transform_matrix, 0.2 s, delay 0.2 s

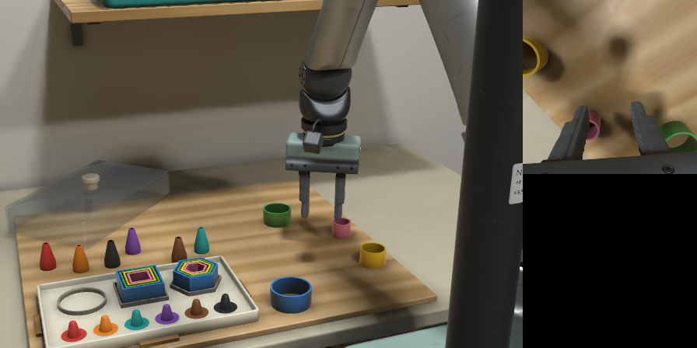R 484 43 69, 2 -1 -100, 50 87 0, 41. Base. Camera -519 507 537, 88 -32 -35, -34 -94 0
matrix: -0.866 0.499 0.025 0.484 0.499 0.867 -0.012 0.043 -0.027 0.002 -1.000 0.069; gripper: 0.041
base: 0.000 0.000 0.000

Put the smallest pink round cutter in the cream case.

matrix: -0.867 0.498 0.004 0.499 0.498 0.867 0.004 0.000 -0.001 0.006 -1.000 0.060
